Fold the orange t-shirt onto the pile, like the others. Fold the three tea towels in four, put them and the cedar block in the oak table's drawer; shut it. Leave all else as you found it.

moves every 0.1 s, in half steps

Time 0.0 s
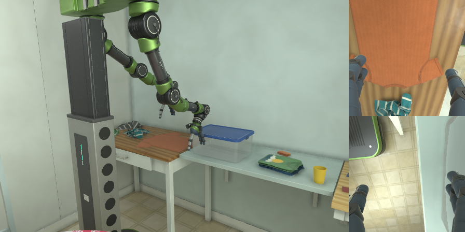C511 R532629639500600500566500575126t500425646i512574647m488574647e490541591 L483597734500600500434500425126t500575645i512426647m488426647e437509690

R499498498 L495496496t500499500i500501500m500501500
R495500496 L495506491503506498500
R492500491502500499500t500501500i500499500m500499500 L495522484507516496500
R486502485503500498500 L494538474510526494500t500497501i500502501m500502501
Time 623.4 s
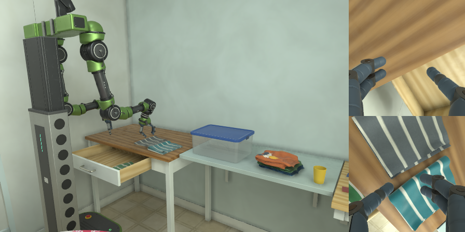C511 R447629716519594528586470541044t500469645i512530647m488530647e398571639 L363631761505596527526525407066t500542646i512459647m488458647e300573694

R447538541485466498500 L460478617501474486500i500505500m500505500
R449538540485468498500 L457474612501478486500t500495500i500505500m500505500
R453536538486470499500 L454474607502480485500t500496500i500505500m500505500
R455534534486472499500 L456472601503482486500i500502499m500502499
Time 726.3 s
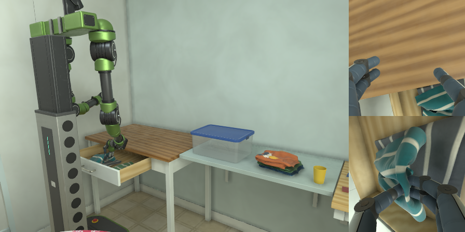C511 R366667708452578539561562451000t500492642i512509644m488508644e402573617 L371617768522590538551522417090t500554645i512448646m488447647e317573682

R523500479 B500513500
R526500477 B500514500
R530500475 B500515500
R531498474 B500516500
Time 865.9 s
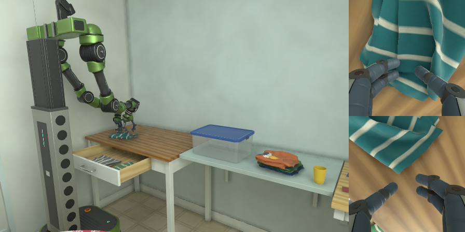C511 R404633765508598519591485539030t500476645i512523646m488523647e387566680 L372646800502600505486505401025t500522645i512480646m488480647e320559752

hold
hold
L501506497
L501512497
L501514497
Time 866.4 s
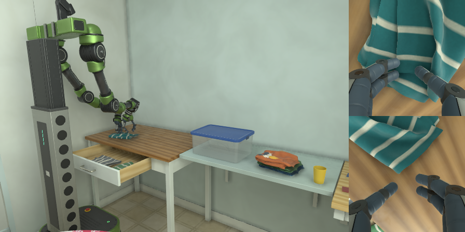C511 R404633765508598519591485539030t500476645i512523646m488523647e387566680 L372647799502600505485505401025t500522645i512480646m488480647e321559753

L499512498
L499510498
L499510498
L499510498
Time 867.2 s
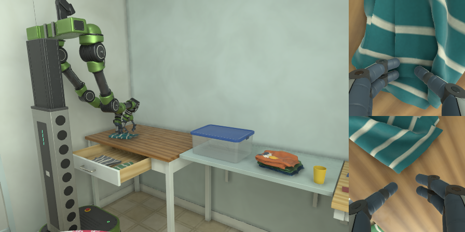C511 R404633765508598519591485539030t500476645i512523646m488523647e387566680 L372651799502600505485505401024t500521645i512480646m488480647e322558755

hold
hold
Li500499500
L499504498t500491497i500507498m500507498
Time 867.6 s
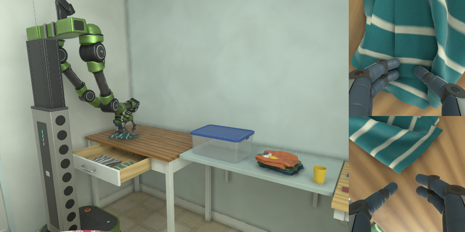C511 R404633765508598519591485539030t500476645i512523646m488523647e387566680 L372651799502600505485505401024t500521645i512480646m488480647e323557755

Lt500482493i500514495m500515495
Lt500475488i500520492m500520492
L499500498t500482492i500515495m500515494
Lt500495499i500506499m500506499
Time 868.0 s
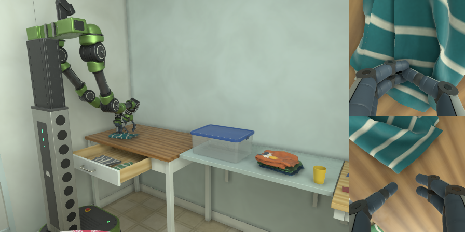C511 R404634765508598519591485539030t500476645i512523646m488523647e387566680 L372652799502600505485505401000t500501637i512495641m488495641e323557755

Lt500518508i500487505m500487505
Lt500518508i500487505
Lt500513506i500490504m500490504
Lt500507503m500495502
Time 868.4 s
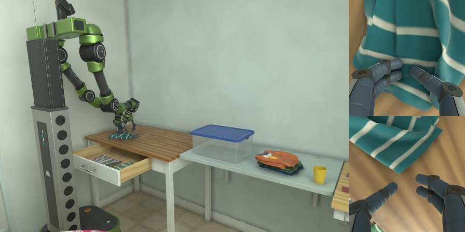C511 R404633765508598519591485539030t500476645i512523646m488523647e387566680 L372651799502600505485505401013t500514644i512484646m488484646e323557755

L498502497i500498501m500497501
L497502495t500499500i500502499m500502499
Lt500490496i500510497m500510497
Lt500481491i500517493m500517493
Lt500480489i500518492m500518492
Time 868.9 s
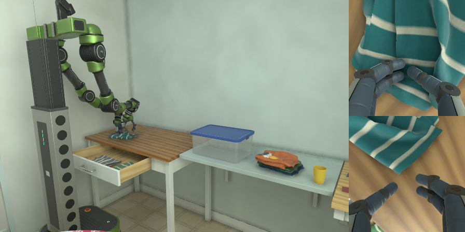C511 R404633765508598519591485539030t500476645i512523646m488523647e387566680 L372651799502600505485505401000t500506641i512492644m488492644e322558754

Lt500488495i500511496m500511496
Lt500514507i500490505m500490505
Lt500513508i500491505m500491505
L500498496t500512506
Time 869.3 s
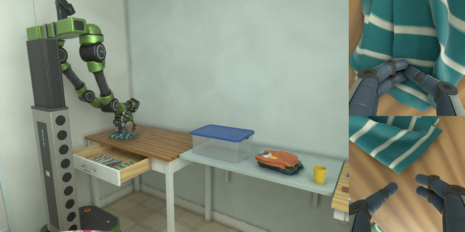C511 R404633765508598519591485539030t500476645i512523646m488523647e387566680 L372651799502600505485505401000t500508643i512491645m488491645e322558754

Lt500501501i500500501m500500501
Lt500491496i500509497m500509497
Lt500483491i500516493m500516493
hold
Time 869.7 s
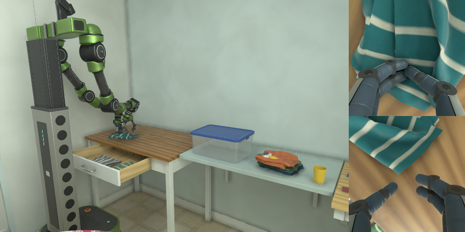C511 R404633765508598519591485539030t500476645i512523646m488523647e387566680 L372651799502600505485505401000t500503641i512495644m488495644e322558754

L499498498t500485492i500513494m500513494
L499496498t500486492i500513494m500513494
Lt500505505i500499503m500498503
L498496497m500499503
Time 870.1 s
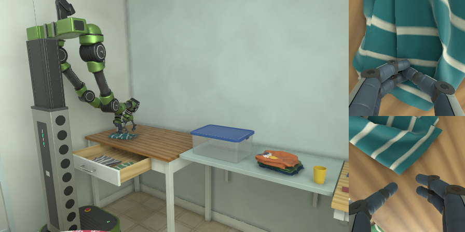C511 R404633765508598519591485539030t500476645i512523646m488523647e387566680 L372651799502600505485505401000t500503642i512496645m488496645e322558754

Lt500504504i500500502
L499496498t500500502i500503501m500502501
L499496498t500498502i500504501m500504501
L499492498t500497501i500504500
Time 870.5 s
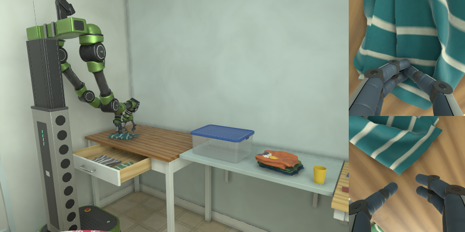C511 R404633765508598519591485539030t500476645i512523646m488523647e387566680 L372651799502600505485505401000t500504646i512497648m488496647e322558754

L499486498t500495498i500506498m500505498
L499482498t500484491i500515493m500514493
L499476498t500476484i500522487m500522487
L499474498t500475484i500523487m500522488
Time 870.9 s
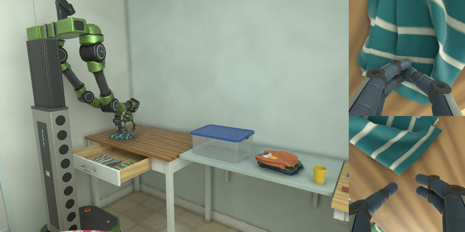C511 R404633765508598519591485539030t500476645i512523646m488523647e387566680 L372648799502600505486505401000t500501644i512499647m488499646e321559753

L498476497t500477485m500521488
Lt500505502i500497500m500497500
hold
hold
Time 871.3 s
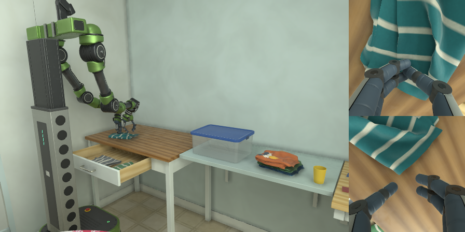C511 R404633765508598519591485539030t500476645i512523646m488523647e387566680 L372646799502600505485505401000t500502644i512497647m488497647e320560751

Lt500502501
Lt500498499i500503498m500503498
Lt500499499i500502499m500502499
Lt500502500i500500499m500500499
Lt500503501i500499500m500499500
hold
Lt500501501i500500499m500501500
Lm500501500
Lt500502500i500500499
Li500500501m500500499
L498498497i500499501m500499500
L499498494t500506501i500496501m500496500
L498498492t500511502i500491501m500491501
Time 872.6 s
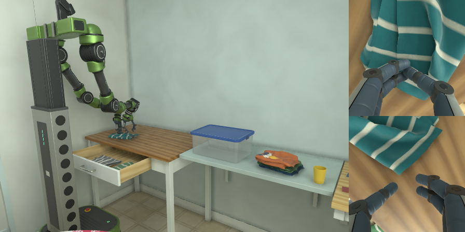C511 R404633765508598519591485539030t500476645i512523646m488523647e387566680 L372646798502600505485505401000t500503643i512496646m488496646e320560751

L498498489t500515502i500487501m500488501
Lt500510501i500491500m500491501
L497500490t500508501i500492500m500492501
L498500492t500506500i500493500m500493500
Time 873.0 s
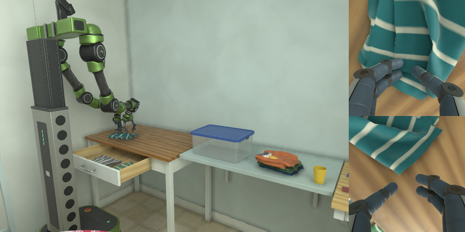C511 R404633765508598519591485539030t500476645i512523646m488523647e387566680 L372646797502600505485505401015t500517645i512485647m488485647e319561750

L498500492t500505500m500494500
L499498494498500501500t500506500i500494500m500493500
hold
L498498497t500504501i500496500m500496500
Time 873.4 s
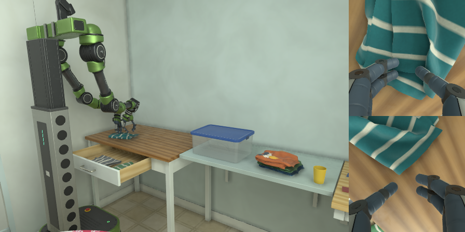C511 R404633765508598519591485539030t500476645i512523646m488523647e387566680 L372646796501600505485505401029t500524645i512478647m488477647e319561750

L498502497t500502500
L498506497t500503500i500497499m500498499
L499512498i500498500
L499514498
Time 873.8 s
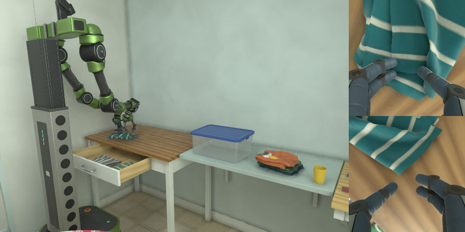C511 R404633765508598519591485539030t500476645i512523646m488523647e387566680 L372647796501600504485504401035t500527645i512475646m488475646e319561750

L499516498i500499500m500499500
L499516498
L499516498
L500514500
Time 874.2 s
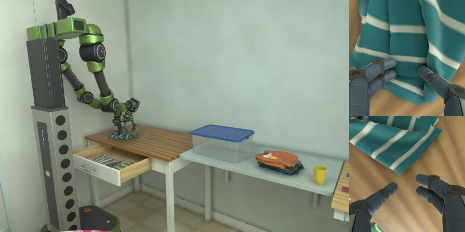C511 R404633765508598519591485539030t500476645i512523646m488523647e387566680 L372650796501600504486504401036t500527645i512474647m488474646e320560751

L499510498
L499508498
L499508498
L499508498
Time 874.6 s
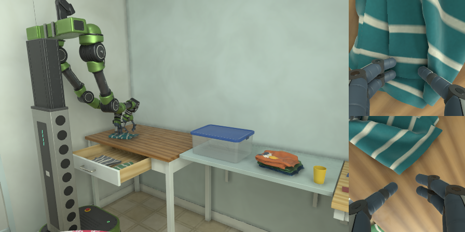C511 R404633765508598519591485539030t500476645i512523646m488523647e387566680 L372651796501600504485504401036t500527645i512474647m488474646e321559752

Lt500500501
hold
hold
Lt500499500i500502500m500501500
Lt500488497i500510498m500509498
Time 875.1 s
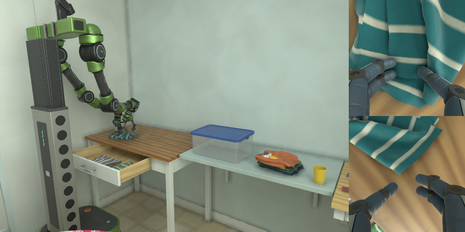C511 R404633765508598519591485539030t500476645i512523646m488523647e387566680 L372651796501600503485503401035t500527645i512474647m488475646e321559753

Lt500479492i500517495m500517495
Lt500475490i500520493m500520493
L499504498502500499500t500484494i500514496m500514496
Lt500497501i500504500m500505500
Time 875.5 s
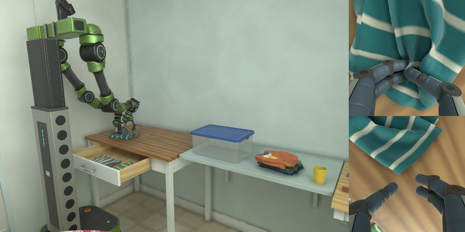C511 R404634766508598519591485539030t500476645i512523646m488523647e387566680 L372652797501600504485504401000t500505638i512492642m488492641e321559753

Lt500505505i500499503m500499503
Lt500506505i500497503m500497503
hold
Lt500507503i500494502m500494502
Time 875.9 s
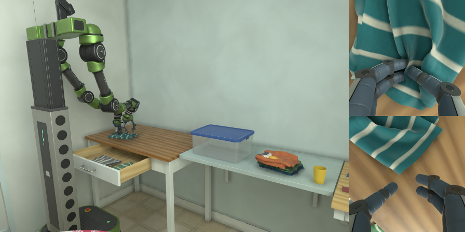C511 R404633765508598519591485539030t500476645i512523646m488523647e387566680 L372652796502600504485505401002t500509642i512490644m488491644e321559752

Lt500511503i500490502m500489502
Lt500513504i500488503m500488503
Lt500514503i500489502m500488502
Lt500513503i500490502m500490502
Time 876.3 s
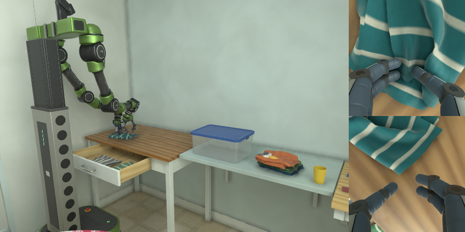C511 R404633765508598519591485539030t500476645i512523646m488523647e387566680 L372651797502600504485505401017t500516643i512482646m488482646e321559752

Lt500513503i500492501
Lt500512503i500494501m500494501
Lt500504502i500500501m500499500
Lt500491498i500510498m500509498
